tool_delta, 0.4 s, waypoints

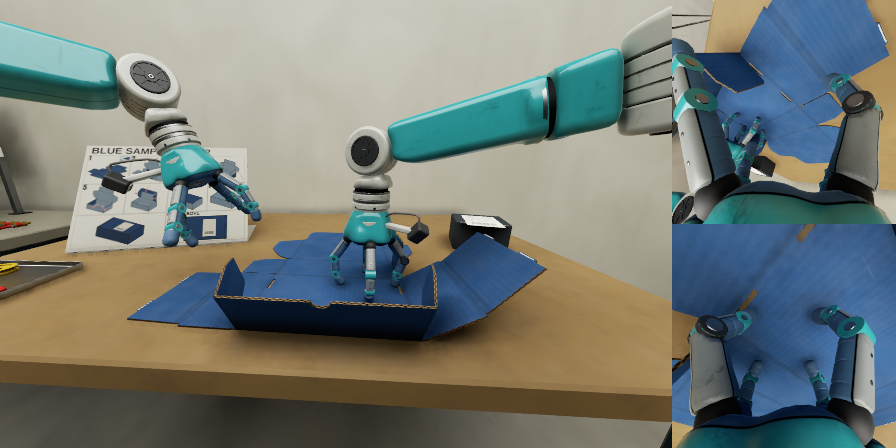R 55 192 357, -1 100 0, -100 -1 8, 78, tips 0 -46 123, 46 0 123, 0 46 122, -46 0 123. L -183 94 349, 38 92 -3, -92 38 9, 107, tips 0 60 123, 96 0 109, 0 -60 124, -95 0 110. Base. Head 0 14. Camera 207, 0 25 97, 100 0 0

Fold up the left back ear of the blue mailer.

R500499512500501500501t500500500i499500501m500500500r491500501 L480507510493501500475t500490500i499500500m500518499r499500499 B500500500
